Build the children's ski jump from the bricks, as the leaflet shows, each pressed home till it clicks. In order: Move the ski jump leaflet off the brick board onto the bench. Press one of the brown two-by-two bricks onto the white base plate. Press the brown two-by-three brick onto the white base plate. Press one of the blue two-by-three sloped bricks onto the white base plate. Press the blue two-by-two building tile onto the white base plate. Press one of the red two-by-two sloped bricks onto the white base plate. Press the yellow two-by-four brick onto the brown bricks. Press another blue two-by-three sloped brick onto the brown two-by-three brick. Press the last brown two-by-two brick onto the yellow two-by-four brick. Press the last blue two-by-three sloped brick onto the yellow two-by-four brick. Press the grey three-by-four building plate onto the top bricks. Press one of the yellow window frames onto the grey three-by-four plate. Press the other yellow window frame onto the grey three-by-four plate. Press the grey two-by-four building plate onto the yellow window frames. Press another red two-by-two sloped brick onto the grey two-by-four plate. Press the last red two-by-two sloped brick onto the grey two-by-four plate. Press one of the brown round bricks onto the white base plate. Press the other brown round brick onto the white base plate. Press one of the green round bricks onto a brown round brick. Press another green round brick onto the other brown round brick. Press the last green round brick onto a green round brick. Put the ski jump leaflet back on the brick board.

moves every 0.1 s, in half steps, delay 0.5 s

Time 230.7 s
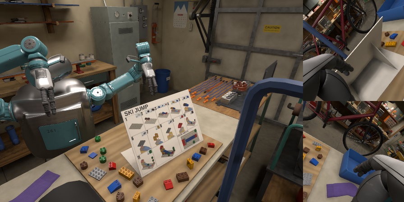C526 R403573401500600500543500410096t515488623i521606624m504606625e327552404 L494587472500600500457500590096t515512623i521394624m504394625e473589544

hold
R500494502 L500496502
R498482502e502490500 L498484502e502488500
R497468505e502478502 L497468505e502474502
R497454505498500498500e503468505 L497454505e501458504
R499446504e505464511 L498446502498500498500e495444505
R500448500e505462513 L502448500e493444506
R500458500e500464510 L500458500500500500500e497452505
R500464498e500464508 L500462498e499456504
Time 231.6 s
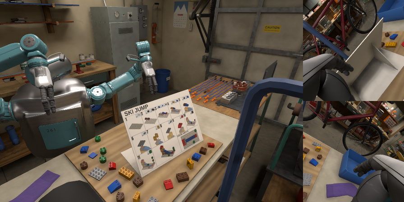C526 R403568401500600500543500410096t515488623i521606624m504606625e327550404 L494582473500600500457500590096t515512623i521394624m504394625e473586544

R502462500e500464508 L500462498e497454507
R502460500e500462510 L502458500e495452507
R500458500e500462510 L502458500e495450505
R500462498e500464508 L500460498e497452505
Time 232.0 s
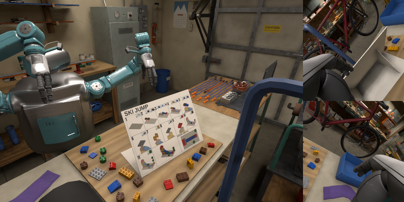C526 R403558402501600499543499410096t515488623i521606624m504606625e328542407 L494572474500600499457501590096t515512623i521394624m504394625e472575545

R501462496e502464508 L500462498e497454505
R503464495502500500500e501466506 L502464498e499456504
R502474498e500468500 L502474498e503466503
R502490498 L501488496e506484499
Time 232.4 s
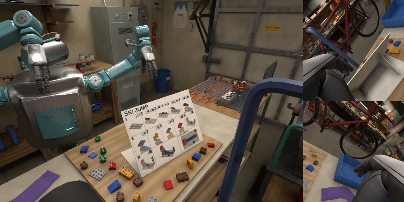C526 R403549402501600499543499410096t515488623i521606624m504606625e328534409 L494563473500600500457500590096t515512623i521394624m504394625e472564546

hold
R501502496500500502500 L502502498
L500498500500500500500
hold
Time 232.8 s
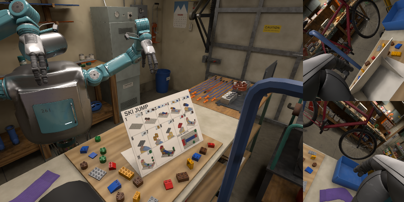C526 R403542401501600500543500410096t515488623i521606624m504606625e328527410 L494556473500600500457501590096t515512623i521394624m504394625e471555547

hold
hold
Ri501500500 L502500500
Rm501500500
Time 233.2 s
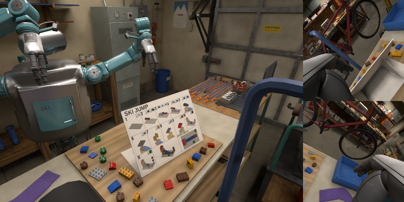C526 R403543400500600500543500410096t515488623i521606624m504606625e328527410 L494556472500600500457500590096t515512623i521394624m504394625e472555547

Ri502500500m502500500
Rm502500500
hold
hold
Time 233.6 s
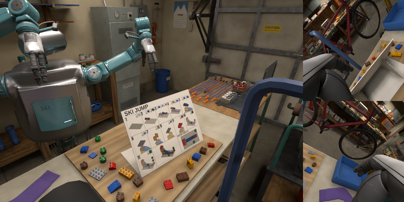C526 R403542400500600500543500410096t515488623i522605624m504606625e328527410 L494556472500600500457500590096t515512623i521394624m504394625e472555547

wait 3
R503500503502500498500
R510502506505500493500
R516504509508500488500
R522506514513500483500e492502494
R529506520519500477500e488500494
R535506527524500472500e488502490
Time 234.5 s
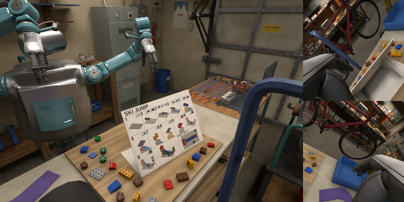C526 R404542401501600501543500410096t515488623i523606624m506606625e328527410 L494556472500600500457500590096t515512623i521394624m504394625e472555547

R538504534530502469500e489506488
R540502540538504467500e487508487
R543496546547506463500e484508485
R542490550555508461500e482510482
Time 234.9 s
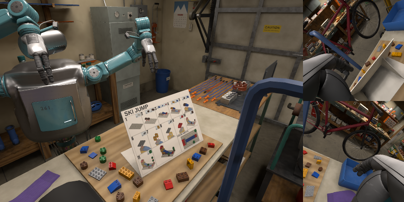C526 R409543404512599510543503410096t515488623i523606624m506606625e327527409 L494556472500600500457500590096t515512623i521394624m504394625e472555547

R539482557563510459500e481512480
R535472558571512461500e479514480
R531460555582514463500e477514481
R523450548591516465500e475516479
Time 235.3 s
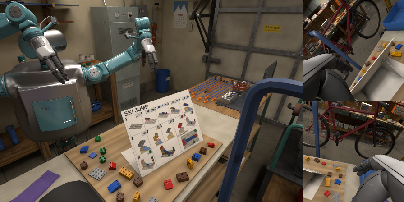C526 R419543415539584538543520412096t515488623i523606624m506606625e324529406 L494556472500600500457500590096t515512623i521394624m504394625e472555547

R515442542599518467500e475516479
R510434526608518472500e473516479
R502428508616518476500e475518479
R495426487621516481500e473520479
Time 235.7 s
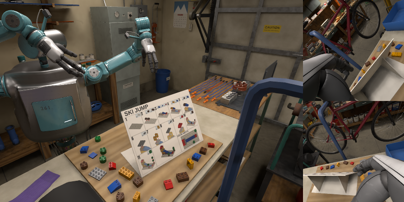C526 R428534428562539568545552428096t515488623i523606624m506606625e320531402 L494556472500600500457500590096t515512623i521394624m504394625e472555547

R489432468626516484500
R483440444630514485500
R479452427634512484500
R474470410634512486500
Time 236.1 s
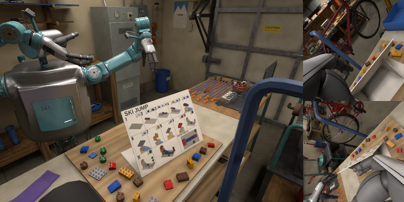C526 R429517432573470562552583478096t515488623i523606624m506606625e315534398 L494556472500600500457500590096t515512623i521394624m504394625e472555547

R469490398634510486500e470522484
R465508391631510483500e472522486
R461528388629510479500e473522488
R455548391626512476500e473520490 L500500500
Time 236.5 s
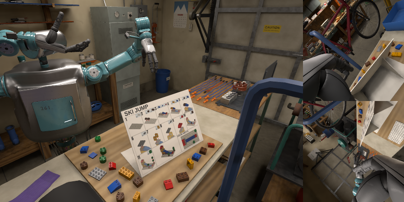C526 R426505420571431511560569540096t515488623i523606624m506606625e309539394 L494556472500600500457500590096t515512623i521394624m504394625e472555547

R451564398619514475500e475522489
R446574407613518473500e475520491
R443584419606522470500e478518493
R440590432596526470500e476514495
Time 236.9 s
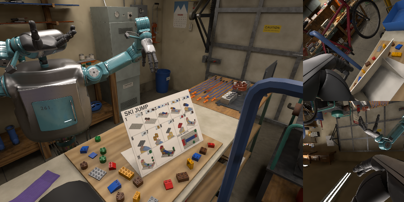C526 R419507395562448441569501572096t515488623i523606624m506606625e302544391 L494556472500600500457500590096t515512623i521394624m504394625e472555547

R436592443588528470500e481514496
R434590453577530470500e483516496
R435586465568532473500e485516495
R437580473560534476500e487512497
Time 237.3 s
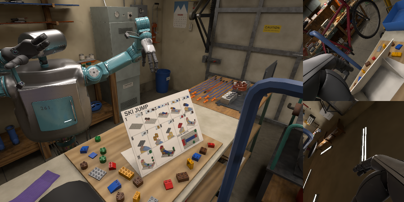C526 R405527372545508411568432529096t515488623i523606624m506606625e297548389 L494556472500600500457500590096t515512623i521394624m504394625e472555547

R438574481551534478500e487508499
R442564486541532483500e487508499
R447554491533528484500e490506500
R454546496528526488500e489506498
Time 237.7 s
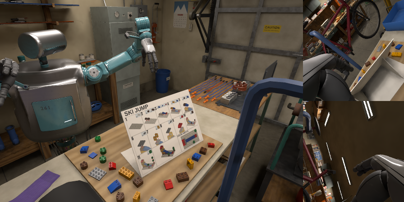C526 R393546363534544417554419479096t515488623i523606624m506606625e292552388 L494556472500600500457500590096t515512623i521394624m504394625e472555547

R461538499523522491500e494504499
R469528499517518492500
R478518501511512495500
R488510501506508499500
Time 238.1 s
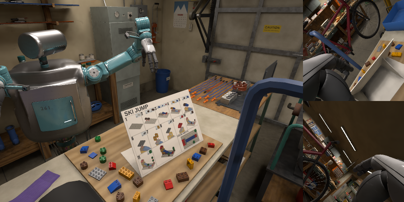C526 R378562361524566429531426441096t515488623i523606624m506606625e289554387 L494556472500600500457500590096t515512623i521394624m504394625e472555547

hold
hold
hold
R500502500507498503500
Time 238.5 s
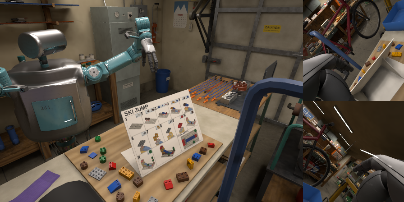C526 R373568361520573434521431430096t515488623i523606624m506606625e288555387 L494556472500600500457500590096t515512623i521394624m504394625e472555547

R502504498517500504500
R501506496524500507500
R501508496528500508500
R501508496531500509500e503488503
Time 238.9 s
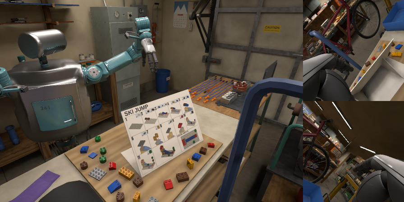C526 R372568361518573434520432429096t515488623i523606624m506606625e288555387 L494556472500600500457500590096t515512623i521394624m504394625e472555547

R501508496533500509500
R501508496533500509500
R501510496533500509500t500502501i500494501m500497500
R503512495533500509500t500508501i500489501m500492500
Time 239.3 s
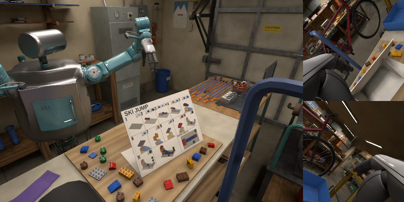C526 R372570361515584447523445420096t515488623i523606624m506606625e289555387 L494556472500600500457500590096t515512623i521394624m504394625e472555547

R503510495533500509500t500512501i501486501m500488500
R501510496531500509500t500513501i501488500m500488500
R501508496528500508500i500489500m500488500
R501508496524500507500t500505499i500489500m500488500
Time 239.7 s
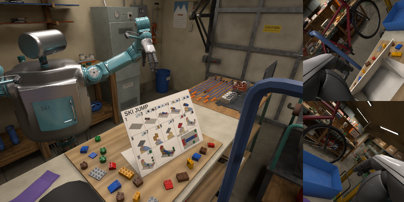C526 R372572361509595469526468409096t515488623i523604625m506606625e291553387 L494556472500600500457500590096t515512623i521394624m504394625e472555547

R501506496517500504500t500503498i500488500m500488500
R500504498509500502500t500507499i500489500m500488500
Rt500510500i500488500m500488500
Rt500511500i500494500m500488500
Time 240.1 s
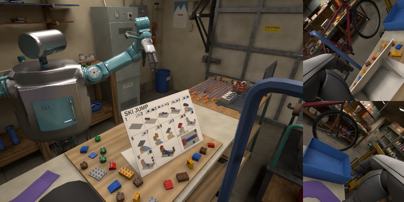C526 R372575361502600494527493404069t515503626i524586626m506589625e295553387 L494556472500600500457500590096t515512623i521394624m504394625e472555547

R500500500500500500500t500511500i500494500m500495500
Rt500511500m500495500
Rt500507500i500499500m500499500
Rt500508498i499494498m500493498
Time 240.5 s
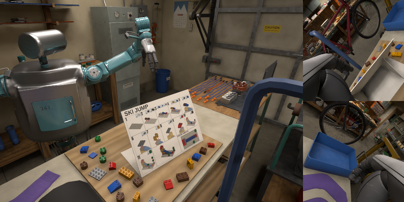C526 R372575361500600500527500404050t515510624i524573626m506576625e297553387 L494556472500600500457500590096t515512623i521394624m504394625e472555547

Rt500501500i500499500m500499500 B500505502
Rt500504499i500498499m500498499 B499514506
Rt501514497i499494499m500495498 B498524511
Rt500501500i500502500m500501500 B497532515
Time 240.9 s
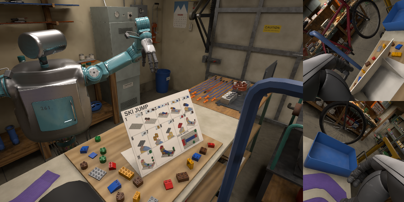C526 R372575360500600500527500404031t515522625i524568626m506569625e297553387 L494556472500600500457500590096t515512623i521394624m504394625e472555547

Rt500503500i500499500m500499500 B496540519
Rt499494502i501505501m500504502 B495547522
B494552524
B493557527
